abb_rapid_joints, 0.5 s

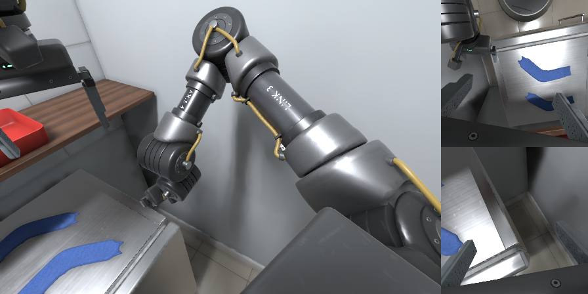R joints 113 11 -130 130 -59 -41 16, 514 -133 1013, 61 8 -79, 14 -99 0, 110. L joints 157 -8 -135 89 -27 67 -160, 460 -7 1324, 0 0 -100, 0 100 0, 110. Torso joints 796. Base. Head -38 41. Camera 119 -53 1501, 60 -47 -65, -62 -79 0
T_ROB_R: MoveAbsJ [112.6,10.8,-129.9,130.4,-59.3,-40.6,16.4], vmax, fine, tool0;
T_ROB_R: g_MoveTo 110.0;
T_ROB_L: MoveAbsJ [157.5,-8.4,-135.5,88.7,-26.6,67.2,-160.4], vmax, fine, tool0;
T_ROB_L: g_MoveTo 110.0;
Set_torso [796.1];
Set_base [0.0,0.0,0.0];
Set_head [-38.2,40.6];

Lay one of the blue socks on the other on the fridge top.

T_ROB_R: MoveAbsJ [112.6,10.7,-129.9,130.5,-59.4,-40.5,16.6], vmax, fine, tool0;
T_ROB_L: MoveAbsJ [157.5,-8.4,-135.5,88.7,-26.6,67.3,-160.5], vmax, fine, tool0;
Set_base [13.0,1.7,15.9];
